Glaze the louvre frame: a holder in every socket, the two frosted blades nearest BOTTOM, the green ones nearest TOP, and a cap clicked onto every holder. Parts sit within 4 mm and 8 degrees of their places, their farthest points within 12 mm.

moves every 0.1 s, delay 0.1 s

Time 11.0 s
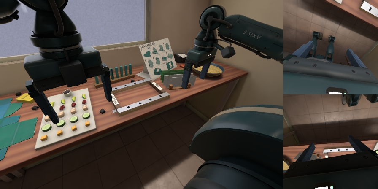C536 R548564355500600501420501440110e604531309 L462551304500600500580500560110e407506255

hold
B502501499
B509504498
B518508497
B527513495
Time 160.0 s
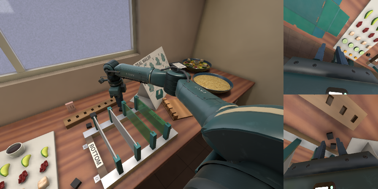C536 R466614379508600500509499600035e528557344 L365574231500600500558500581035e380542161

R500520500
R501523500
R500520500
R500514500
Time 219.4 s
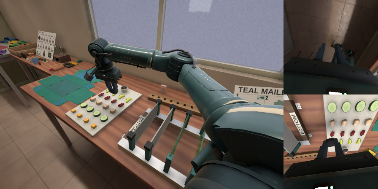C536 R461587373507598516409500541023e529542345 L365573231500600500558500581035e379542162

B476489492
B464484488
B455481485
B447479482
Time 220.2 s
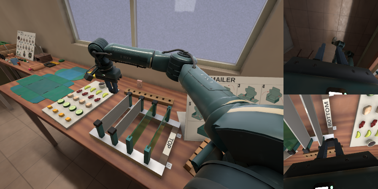C536 R461587373507598516409500541023e533542343 L365573231500600500558500581035e382542161

B443477481
B448479483
B456482485
B465485487
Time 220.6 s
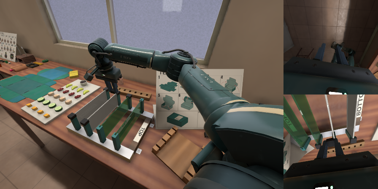C536 R461587373507598516409500541023e529542346 L365573231500600500558500581035e379542162

R499501501 B475489491
B486494495
hold
hold
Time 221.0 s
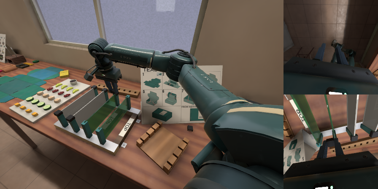C536 R460587373507598516409500541023e529542346 L365573231500600500558500581035e379542162

hold
hold
hold
hold
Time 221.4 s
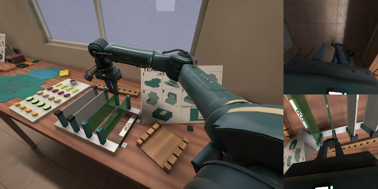C536 R461587373507598516409500541023e529542345 L365573231500600500558500581035e380542162

hold
R496499492
R491499482
R484498470
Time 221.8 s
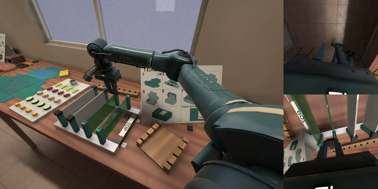C536 R460587371507598516409500541023e529542345 L365573231500600500558500581035e379542162

R479497460
R475496454
R474495452500499500500e477488494
R474496452e477487493
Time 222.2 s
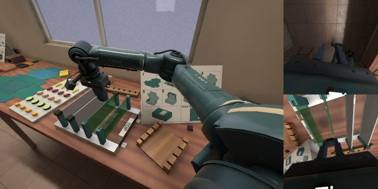C536 R450586353507598516409500541023e523542344 L365573231500600500558500581035e380542162

R475497453e473487491
R477499456500500501500e474486490
R480501463
R487505475
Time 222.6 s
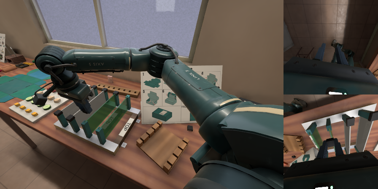C536 R439585332506598517408499540023e510535340 L365573231500600500558500581035e380542162

R493508487
R498508496
R499505499
R500503500
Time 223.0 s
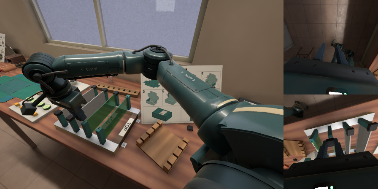C536 R438587329506598516408499540023e508536339 L365573231500600500558500581035e380542162

hold
hold
hold
R501509501500499500500
R501517501500498500500
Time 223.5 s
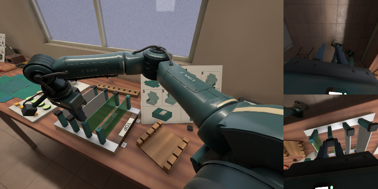C536 R438588329506599516408499540023e508537339 L365573231500600500558500581035e380542162

R501518501
R500512501
R500510501
R500509501
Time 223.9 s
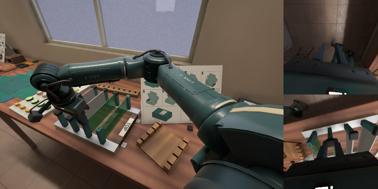C536 R438595329506599516408499538023e508540339 L365573231500600500558500581035e380542162

R500506499500501500500
R499504498
R499504498500501499500
R499506498
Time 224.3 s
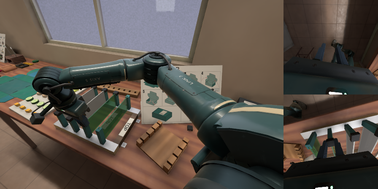C536 R438596329506598517408499539023e507541339 L365573231500600500558500581035e379542162

R500511498
R500516498
R500516499
R500515500
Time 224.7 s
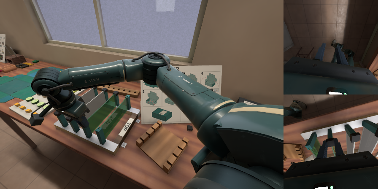C536 R437597329506598517408499540023e507541340 L365573231500600500558500581035e379542162

R500509500
R500504500
R500503500
hold
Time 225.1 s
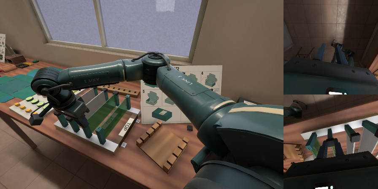C536 R438596329507598517408499540023e507541339 L365573231500600500558500581035e380542162

hold
hold
R500500500
R500498500
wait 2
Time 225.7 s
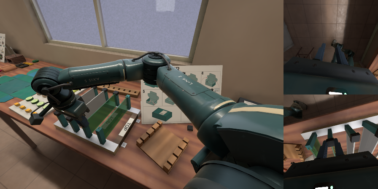C536 R438596329507598516408500540023e508541339 L365573231500600500558500581035e380542162

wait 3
R500500499501500500512
R500502499
R500502499500500500500
R500501500
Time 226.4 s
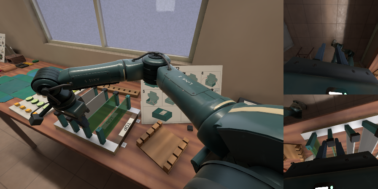C536 R438597329506598517408499540035e507541339 L365573231500600500558500581035e380542162

R500499501
R501497500
R501490500
R502483500
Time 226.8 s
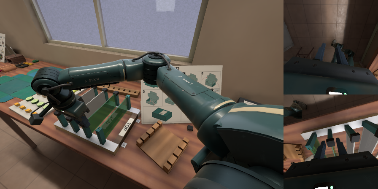C536 R438596329506598516408499540035e508540339 L365573231500600500558500581035e380542162

R513482502500499500500
R527486503
R541493506500498500500
R550500507
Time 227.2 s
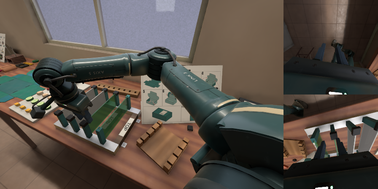C536 R445589330506598517408499538035e518537343 L365573231500600500558500581035e380542162

R554505507500498499500
R554507507500498499500
R554508508501498499500
R555508508501498499500
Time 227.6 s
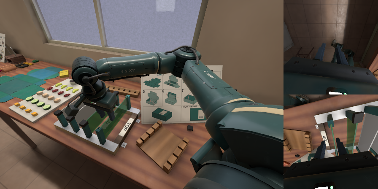C536 R465590333505598517407499536035e535539346 L365573231500600500558500581035e380542162

R555507507500498499500
R554507507500497499500
R553507507
R553508507500498499500
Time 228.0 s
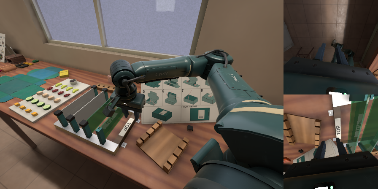C536 R488593336505598519405499532035e559541343 L365573231500600500558500581035e380542162

R554507507500498499500
R554507507500498499500
R554507508500498500500
R554507507500498500500
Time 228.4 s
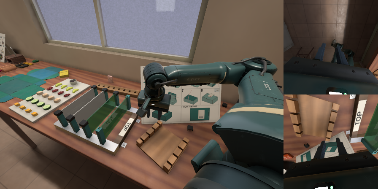C536 R511596339506598520404499529035e584543332 L365573231500600500558500581035e380542162

R554507507500498500500
R553508507500498499500
R553509508501498499500e534502447 Le500499500
R552512508501498500500e528502447
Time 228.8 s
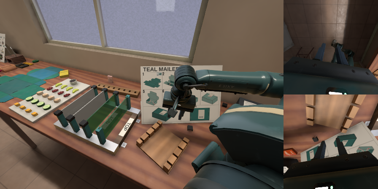C536 R534599343505598520403500526035e604544310 L365573231500600500558500581035e380542162

R545517506501498500500e520500455
R536520504e512498469
R521519503e506499485
R509516502e501499497
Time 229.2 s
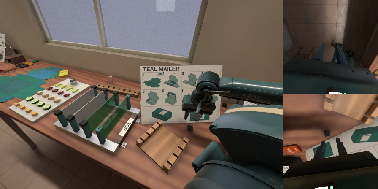C536 R554606345505598522403500524035e613544292 L365573231500600500558500581035e380542162

R502510501e500500501
R500505500
R499502500
hold
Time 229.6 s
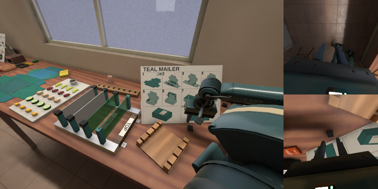C536 R556611346506597522403500524035e614544290 L365573231500600500558500581035e380542162

hold
hold
R500506499
R499513499
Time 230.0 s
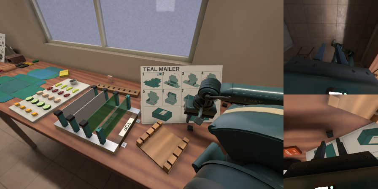C536 R556611346506597522403500524035e613544291 L365573231500600500558500581035e380542162

R499520500
R500523500
R501520499
R501514499
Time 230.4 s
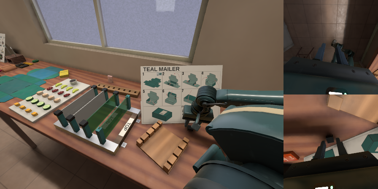C536 R556620346505598521403500523035e613543293 L365573231500600500558500581035e380542162

R500507500
hold
hold
R500500500500500500465
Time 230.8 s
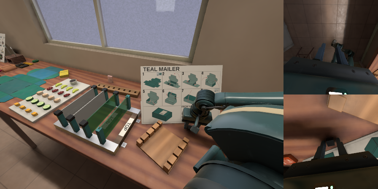C536 R556622346505598521403500523035e612543294 L365573231500600500558500581035e380542162

hold
hold
hold
hold
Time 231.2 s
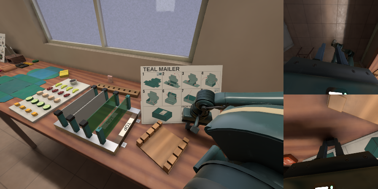C536 R556622346505598522403500523023e612543294 L365573231500600500558500581035e380542162

hold
R500491500
R499481500
R494468500e502503494
R488459501e501506500
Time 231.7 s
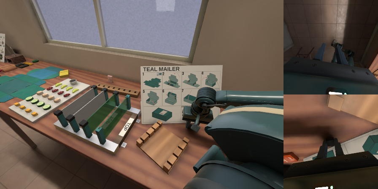C536 R555617345505598521403500524023e613543293 L365573231500600500558500581035e380541162

R477457503499501500500e495505517
R466461504499502500500e486504534
R457469505500502500500
R452476506500503500500
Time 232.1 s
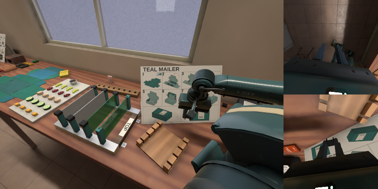C536 R547602347506598521403500525023e610545299 L365573231500600500558500581035e380542162

R450482506500503500500
R449484507500503500500
R449486508500503500500
R448487509500503500500
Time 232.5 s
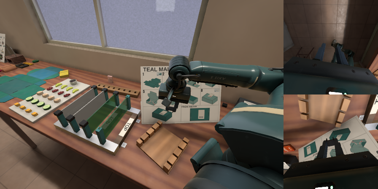C536 R526593349506598521404500529023e596543321 L365573231500600500558500581035e380542162

R449487513501503500500
R450487516
R452487521500502501500e453489523
R454488525500503501500e453491519
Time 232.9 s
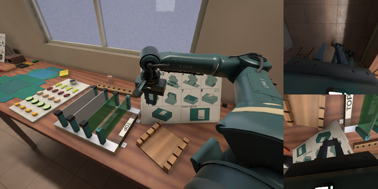C536 R504587354507598521406500533023e575541337 L365573231500600500558500581035e380542162

R458488531501503501500e456492514
R462491534501503500500
R467496533
R473502528501502501500
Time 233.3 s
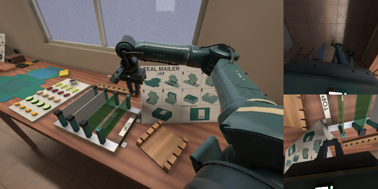C536 R485582366508598520407500538023e556536344 L365572231500600500558500581035e380541162

R484510518
R494512509
R500510503
R501506501
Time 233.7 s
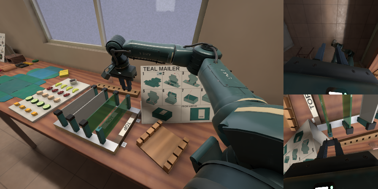C536 R477585374508598520408499539023e547537345 L365572231500600500558500581035e380541162

R501503500
hold
hold
R500500500
R500502500
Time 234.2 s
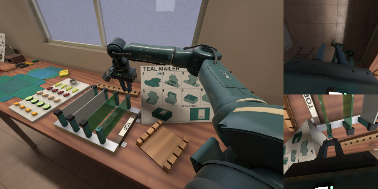C536 R477586374508598520408499539023e547538345 L365572231500600500558500581035e379541162

R500509501
R501517501
R501520500
R500518499
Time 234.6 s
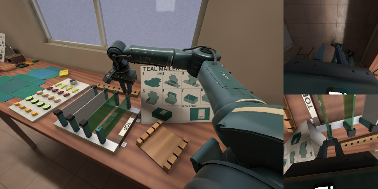C536 R478590375508598520408499539023e547539345 L365572231500600500558500581035e380541162

R500516499
R500515500
R501514500
R500516500
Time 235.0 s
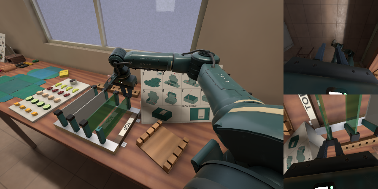C536 R477595375507597522408498539023e547542346 L365572231500600500558500581035e379542162

R501516500498499499500
R501514500
R501508500
R500503500
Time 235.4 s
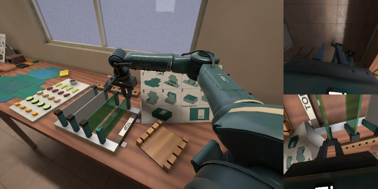C536 R477595375507597521408498539023e547542346 L365572231500600500558500581035e379542162

R500502499
hold
hold
hold
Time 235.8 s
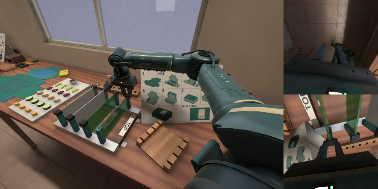C536 R477595374508598521408499539023e547542346 L365572231500600500558500581035e379541162

R500499500
R500498500499501500500
R500497500
R500498500500500500500
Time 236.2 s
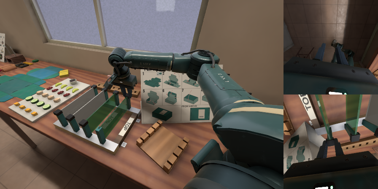C536 R477595374508598520408499539023e547542345 L365572231500600500558500581035e380541162

hold
R500499500
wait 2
R500502500500500500512
R500503500
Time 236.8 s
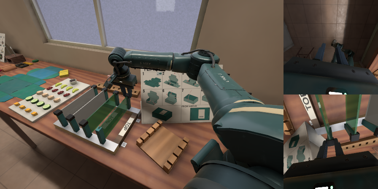C536 R477595374508598520408499539026e547542345 L365572231500600500558500581035e379541162

hold
hold
R500499499
R500497499
R500490499
